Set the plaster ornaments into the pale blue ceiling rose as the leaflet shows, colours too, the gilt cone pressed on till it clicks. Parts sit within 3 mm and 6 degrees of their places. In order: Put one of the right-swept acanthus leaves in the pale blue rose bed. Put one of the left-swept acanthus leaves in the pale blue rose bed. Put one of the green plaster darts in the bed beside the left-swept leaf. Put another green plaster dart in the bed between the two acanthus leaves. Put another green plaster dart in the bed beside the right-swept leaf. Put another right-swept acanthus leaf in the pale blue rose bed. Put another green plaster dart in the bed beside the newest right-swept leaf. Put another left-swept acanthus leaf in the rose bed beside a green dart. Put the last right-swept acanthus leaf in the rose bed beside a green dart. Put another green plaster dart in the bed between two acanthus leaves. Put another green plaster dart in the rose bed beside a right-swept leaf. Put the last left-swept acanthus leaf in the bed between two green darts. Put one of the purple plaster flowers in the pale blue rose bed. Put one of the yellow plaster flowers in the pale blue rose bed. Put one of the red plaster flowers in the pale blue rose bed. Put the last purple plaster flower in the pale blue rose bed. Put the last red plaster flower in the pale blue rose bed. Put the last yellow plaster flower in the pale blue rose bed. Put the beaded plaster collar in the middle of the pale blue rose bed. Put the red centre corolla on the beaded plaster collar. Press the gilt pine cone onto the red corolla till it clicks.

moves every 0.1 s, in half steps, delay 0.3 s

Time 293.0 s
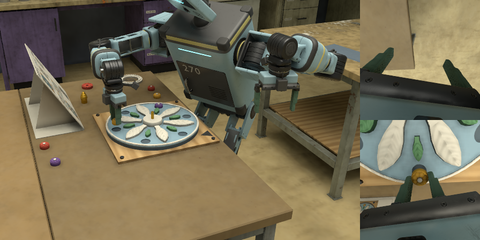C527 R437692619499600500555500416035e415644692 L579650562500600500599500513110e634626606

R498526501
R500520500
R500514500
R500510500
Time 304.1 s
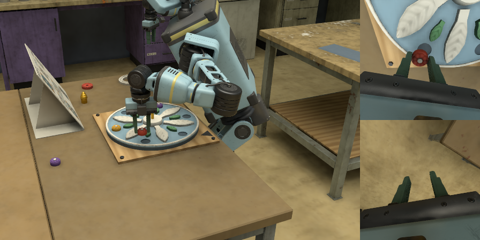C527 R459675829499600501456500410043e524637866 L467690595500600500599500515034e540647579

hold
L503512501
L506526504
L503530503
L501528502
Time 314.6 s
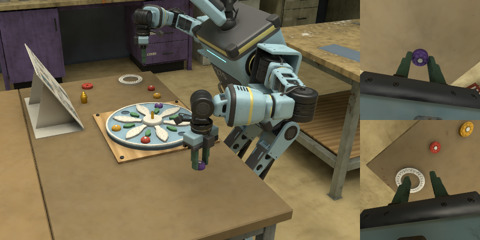C527 R455675752499600500506500400043e493637817 L518687537500600499573501568035e594636546

L480500602
L480500600e458488500
L480502602500502500500
L482500601
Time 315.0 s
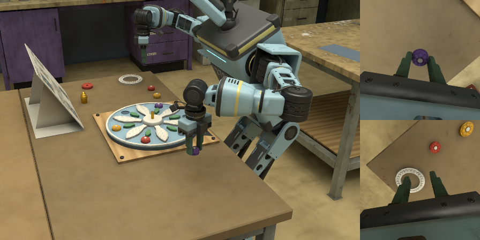C527 R455675752499600500506500400043e493637817 L513687560500600499574500567035e589635546

L482502601
L480502600502502499500
L480504600e425488516
L482508595e426490519
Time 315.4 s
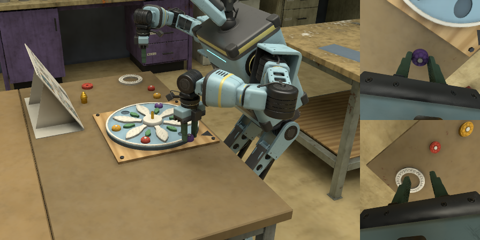C527 R455675752499600500506500400043e493637817 L509687583500600499575501567035e578633547

L486512587e429494522
L489518565
L492520539
L498512518
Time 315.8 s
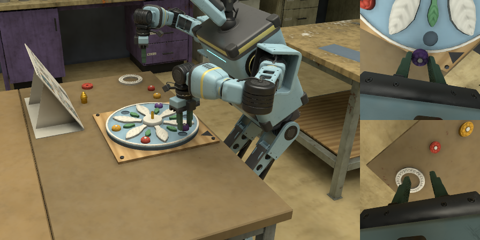C527 R455675752499600500506500400043e493637817 L505689604501600499575500566035e562632550

L499504504
hold
hold
L499510496
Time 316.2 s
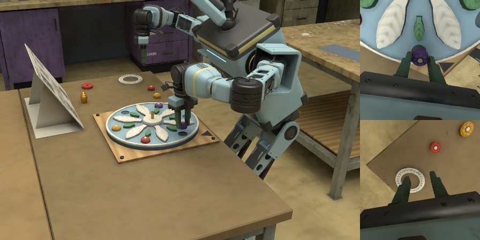C527 R455675752499600500506500400043e493637817 L504692612501600500575500566035e553632554

L500520494
L500524494
L499524498
L500518500
L500514500
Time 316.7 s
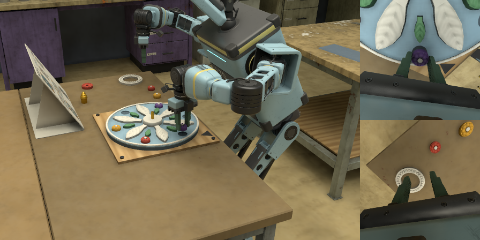C527 R455675752499600500506500400043e493637817 L504694611501600500575500566035e553634553

L500510500
L500508500
hold
hold
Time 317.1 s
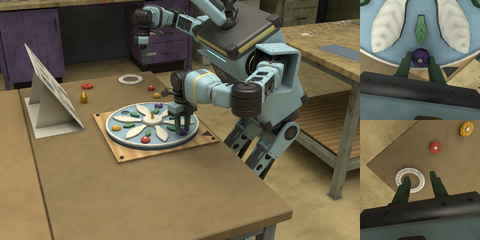C527 R455675752499600500506500400043e493637817 L504698611500600500575500566035e553636553

hold
L499500498500500500510
L499500498500500500508
L500500500
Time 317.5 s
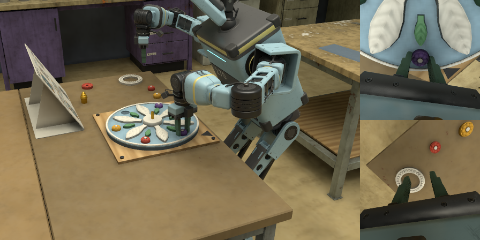C527 R455675752499600500506500400043e493637817 L504699611501600500575500566035e553637553

hold
R501502497500502500510 L500496500
R508514487500506500500 L501474497
R515528471500514500500 L503452490500500500540
R523542458500524500500 L514448468500500500540
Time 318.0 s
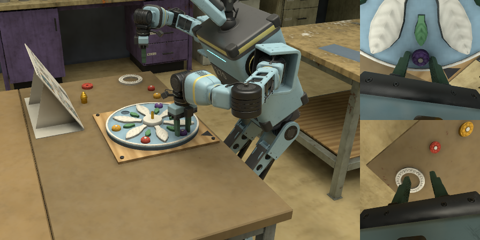C527 R455675752499600500506500400043e493637817 L504699611501600500575499566043e553637553

R527552450500532500500 L526452440500500500540
R528552452500532500500 L534460422500500500540e584484475
R522548460500528500500 L538466415500500500534e592488479
R515540476500520500500 L541470412
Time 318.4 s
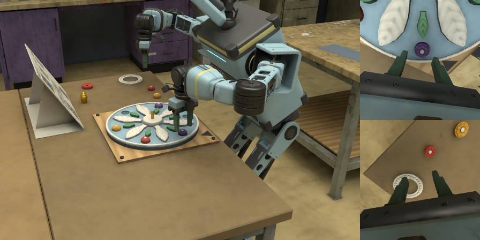C527 R458680746499600500495500400053e491638815 L505691607500600500575500566061e557633552

R508528487498510501500 L541472410
R504514494498504501500 L538474408
R501504497500502500500 L540474408
L537474413
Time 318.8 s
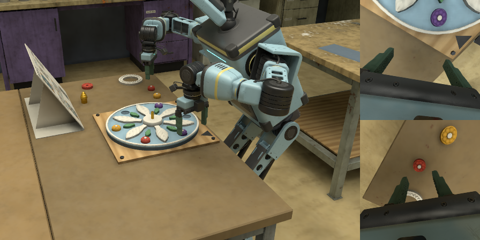C527 R463691738500600501474501403053e485641811 L513683589500600500575500566109e577631547

L536478420
L527482438
L517488458
L508494480
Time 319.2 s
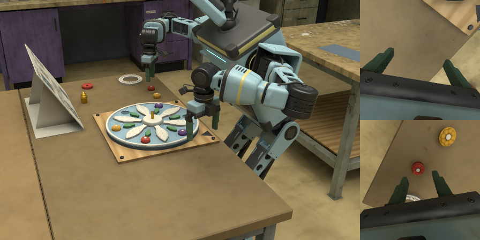C527 R463693737499600500472500404053e485642811 L522677569500600500575500566109e594633546

L502500495
hold
hold
R501520504
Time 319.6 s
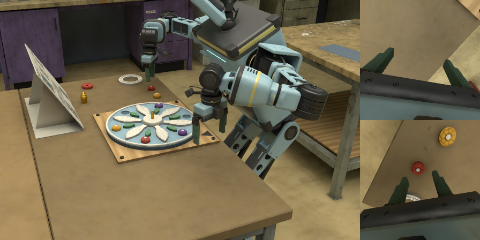C527 R463693737499600500472500404053e485641811 L526674559500600500575500566109e600634547

R505540507
R504546505
R501544504
R501534502
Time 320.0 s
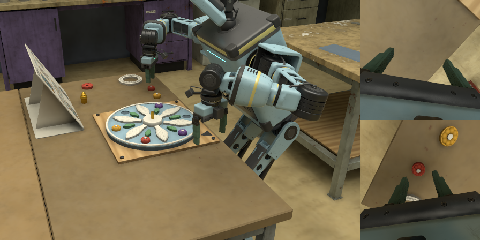C527 R464696738500600501472500404053e485642811 L526674559500600500575500566109e600634547

R500524500
R500514500
R500508500
hold
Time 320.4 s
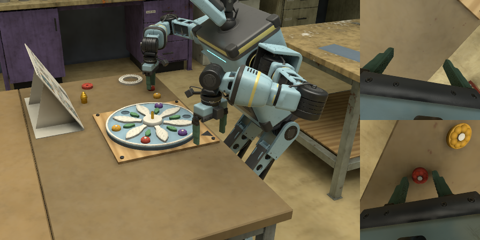C527 R464704738499600501472500404053e486644812 L526674559501600500575500566109e600634547

hold
R500498500500500500480
hold
R500500500
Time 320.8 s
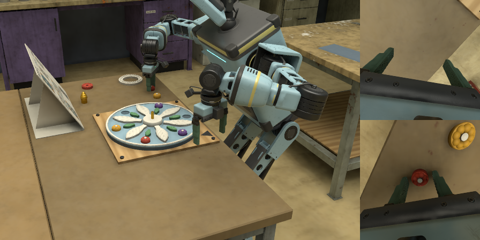C527 R464706738499600500472500404053e486644811 L526674559500600500575500566109e600634547

hold
R500500500500500500496
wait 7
R500474500
R499446498
R496432482
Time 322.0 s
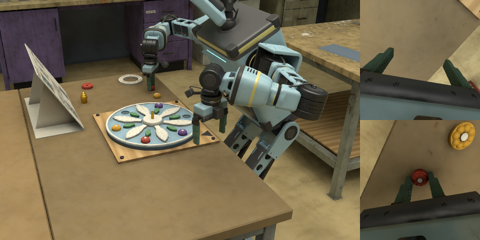C527 R464706738499600500472500404035e486644811 L526674559500600500575500566109e600634547

R490434459
R481450434e435496442
R477468417e424498423
R473480405500498500500e424502410
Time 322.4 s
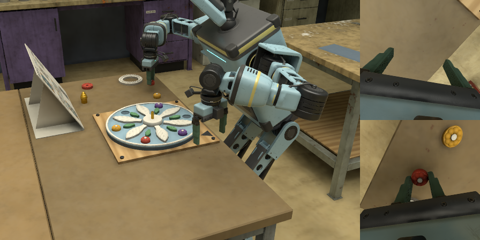C527 R464696737499600500472500404035e485643811 L526674559500600500575500566109e600634547

R475492405
R475496403 L500498500
R475500405
R475500403
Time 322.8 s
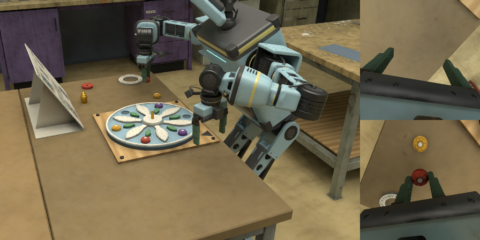C527 R459688720500600501473501404035e469643795 L526675559501600500575500566109e600634547

R475500403
R475500403e473496404
R475500405499498503500e479492410
R475502405
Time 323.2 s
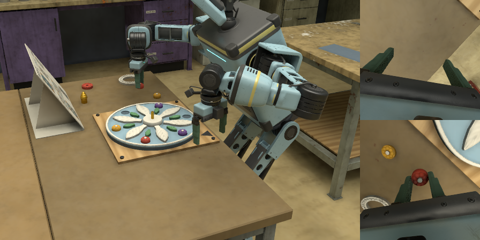C527 R453687698500600501473501404035e458644773 L526674559501600500575500566109e600634547

R475502405
R475506409
R477512417
R485518439
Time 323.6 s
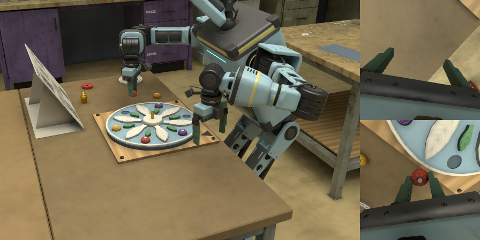C527 R447688677499600501474501403035e453644752 L526674559501600500575500566109e600635547

R490518465
R493512486
R499504496
hold
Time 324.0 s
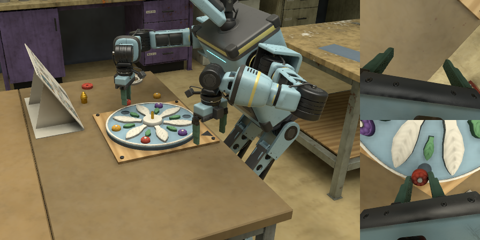C527 R443690659499600501474501403035e453644734 L526674559501600500575500566109e600635547

hold
R499510503
R497522503
R497526503
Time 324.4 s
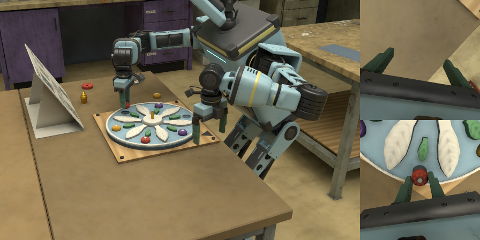C527 R442692657499600500474500403035e453645733 L526674559500600500575500566109e600635547

R498524501
R500518500
R502514499e500500500
R500510500
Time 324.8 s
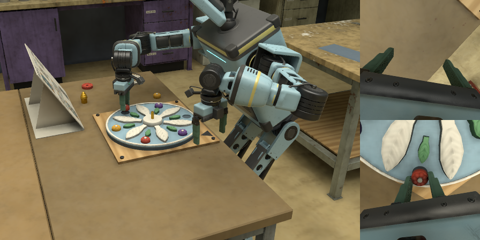C527 R441695658499600500474500403035e453647733 L526674559501600500575500566109e600635547

R500506500
hold
R500502500
hold
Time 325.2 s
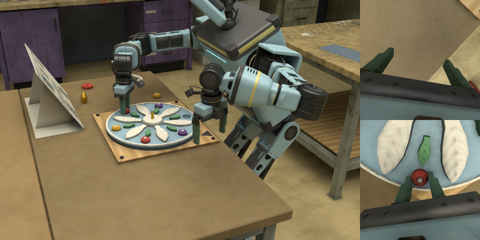C527 R441699657499600500474500403035e453648733 L526674559500600500575500566109e600634547

hold
R500500500499500498510
R500500500499500498508
hold
hold
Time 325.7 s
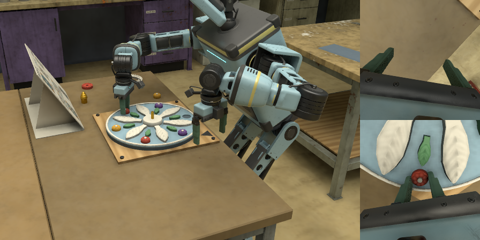C527 R441699658499600500474500403035e453648733 L526674559501600500575500566109e600634547

R500496500
R501476502
R505458507500498500510
R516458526501494502500
